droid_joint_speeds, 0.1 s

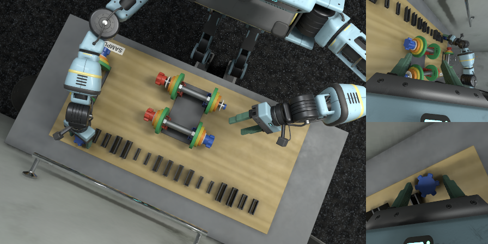R joints 124 27 -116 41 -83 52 30, 777 -375 38, 46 -11 -88, -23 -97 0, 74. L joints 143 66 -99 125 97 -40 69, 506 160 242, 49 -65 -58, -10 -70 70, 72. Torso joints 361. Base. Camera 664 36 1160, -10 -5 -99, -40 92 -1

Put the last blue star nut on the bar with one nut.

[-0.05, -0.07, 0.04, -0.16, 0.04, 0.01, -0.10, 0.33, 0.00, 0.00, 0.00, -0.01, 0.01, 0.00, -0.01, 0.35, 0.000, 0.000, 0.000, 0.00]
